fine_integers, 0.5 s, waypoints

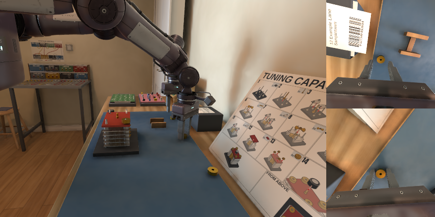R 633 -19 876, 0 0 -100, -81 -59 0, 31. L 661 175 911, 0 -1 -100, -100 0 0, 40. Base. Camera 380 -562 1148, 29 91 -29, 96 -29 4
63256,-1922,87553,27990,-14244,-26,3076,66102,17546,91149,22179,-22192,106,3981,0,0,0

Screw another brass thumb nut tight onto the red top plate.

62839,-1846,89058,28127,-13993,21,0,66100,17530,91129,22179,-22192,90,3981,10,-13,-2
